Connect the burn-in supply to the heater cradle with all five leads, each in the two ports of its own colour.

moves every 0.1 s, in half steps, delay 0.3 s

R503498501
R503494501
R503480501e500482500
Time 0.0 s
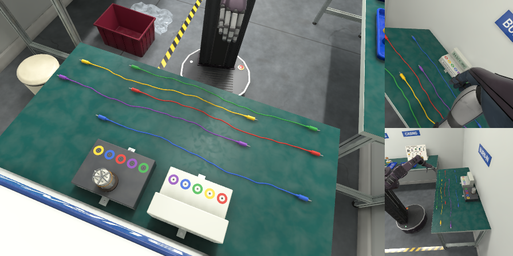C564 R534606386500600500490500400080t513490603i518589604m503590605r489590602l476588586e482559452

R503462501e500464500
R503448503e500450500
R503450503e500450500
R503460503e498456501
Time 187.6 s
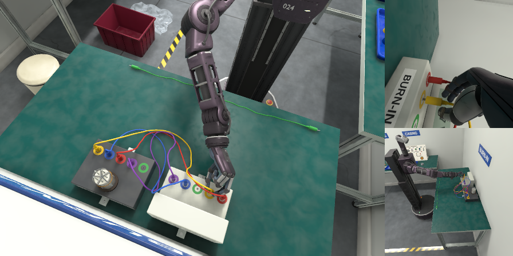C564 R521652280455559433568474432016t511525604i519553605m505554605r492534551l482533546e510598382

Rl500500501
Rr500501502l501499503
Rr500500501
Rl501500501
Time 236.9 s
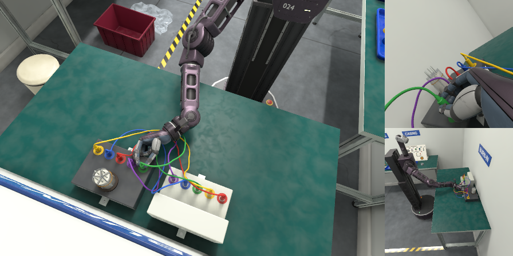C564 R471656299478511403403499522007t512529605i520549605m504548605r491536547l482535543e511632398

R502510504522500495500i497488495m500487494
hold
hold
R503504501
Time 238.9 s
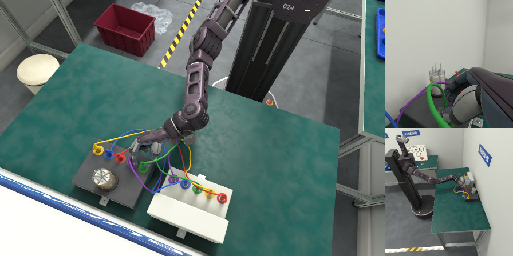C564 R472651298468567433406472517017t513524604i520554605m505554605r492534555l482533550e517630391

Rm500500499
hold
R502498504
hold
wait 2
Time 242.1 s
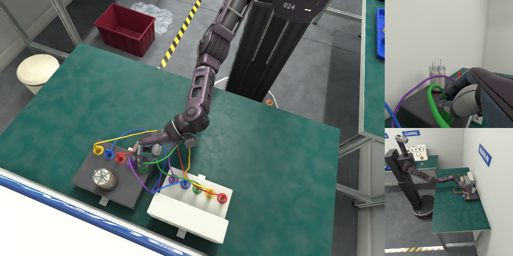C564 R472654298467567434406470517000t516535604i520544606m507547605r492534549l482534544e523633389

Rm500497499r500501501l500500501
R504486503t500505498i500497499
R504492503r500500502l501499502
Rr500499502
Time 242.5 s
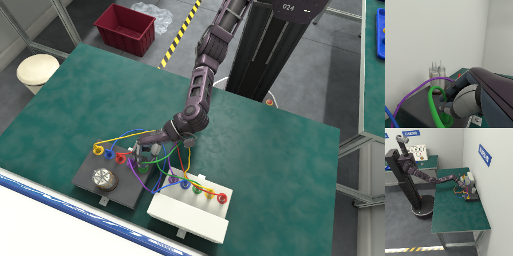C564 R471653298468568434406471516000t513532605i520542605m505544605r492535547l482535543e523633390

hold
hold
hold
R504494503
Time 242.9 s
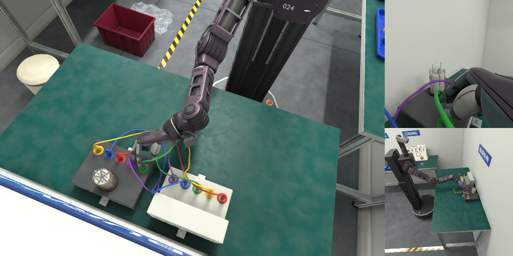C564 R471652298468568434406471516000t512530605i520542605m506544605r492535549l482534545e523633390

R504494504
hold
Rl500500501
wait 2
R504498503i499499500m499499499r500500501
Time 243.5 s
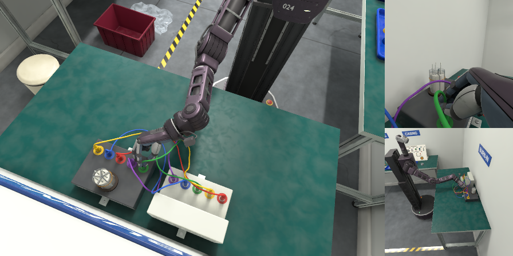C564 R471652298468568434406471516000t512531605i520541605m506544605r492535550l482534546e522633390

R504500503t500501500i500505501m500503500r500500502l500500501
Rt500494500i500512501m500510500r500498503l500499503
Rt500491500i500517501m500512500r500498503l500499503
R505492506t500491500i500512499r500499503
R509482513
R513470525t500498500m500502500l500500501e505526518
R517460534e513534522
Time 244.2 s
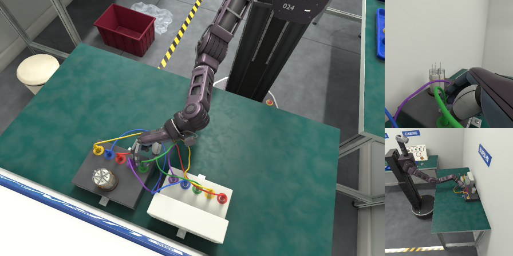C564 R472652298468568434406471516012t512527605i520551606m506552605r492533553l482533548e523634390

R522446543e521538523
R523432551e526536520
R518424563e533534517
R510426573e525530519
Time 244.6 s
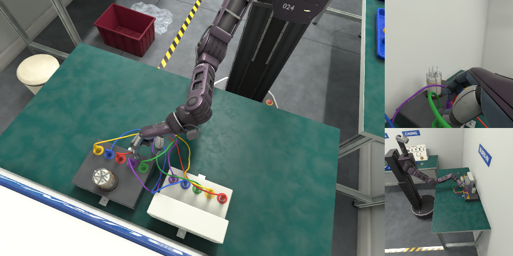C564 R473647302468568434406471516023t512522605i520557605m505557605r492533555l482533550e523638393

R496444585e520532526
R485466595e508536538
R475482602e513538543
R470490605e503534550
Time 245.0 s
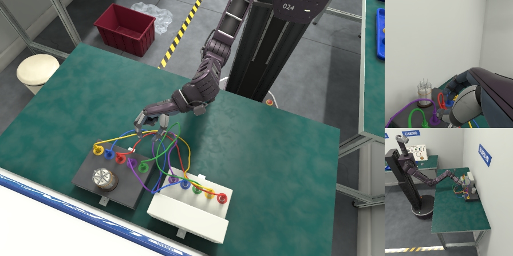C564 R476634313468568434406471516023t512522605i520558605m505557605r492533555l482533550e528644397

R469492603e505530549
R469494603e502528548
R469494603e499524547
R471494602e504522538
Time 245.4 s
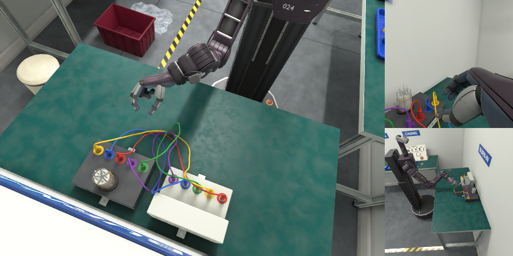C564 R472629332468568434406471516023t512522605i520558605m505557605r492533555l482533550e530651405

R472492595e500516536
R476494581e510512520
R481494564e545500469
R486496547e587480407
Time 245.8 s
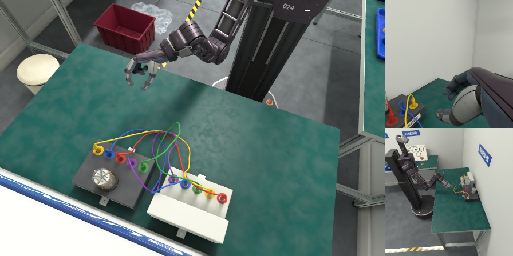C564 R466628351468568434406471516023t512522605i520558605m505557605r492533555l482533550e530656414

R496500524e577472408
hold
hold
hold
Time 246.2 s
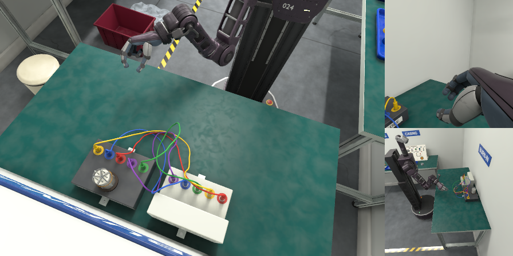C564 R461627365468567434406471516023t512522605i520558605m505557605r492533555l482533550e538656409

hold
hold
hold
R501500497
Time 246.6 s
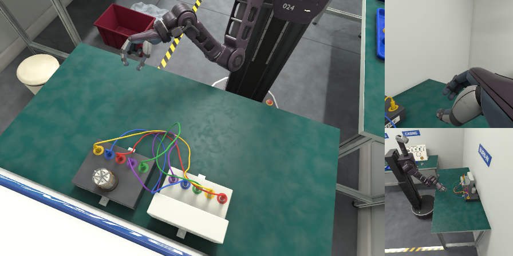C564 R461628366467568434406471516023t512522605i520558605m505557605r492533555l482533550e543654403

R501500497
hold
hold
hold
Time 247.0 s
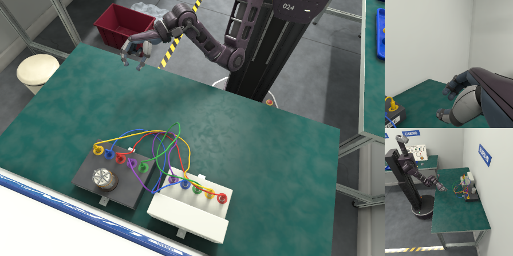C564 R461628366467568434406471516023t512522605i520558605m505557605r492533555l482533550e543654403

hold
hold
hold
hold
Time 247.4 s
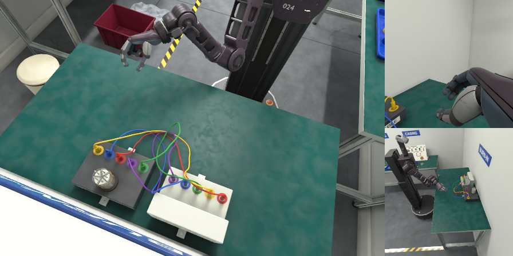C564 R461628365467568434406471516023t512522605i520558605m505557605r492533555l482533550e543654403

hold
hold
hold
hold
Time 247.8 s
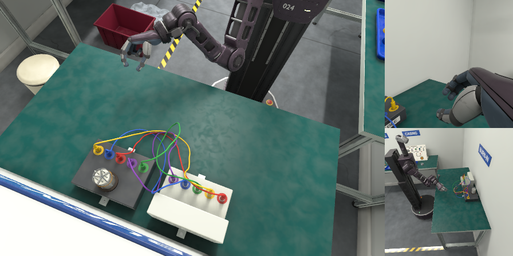C564 R461628365467568434406471516023t512522605i520558605m505557605r492533555l482533550e543654403

done
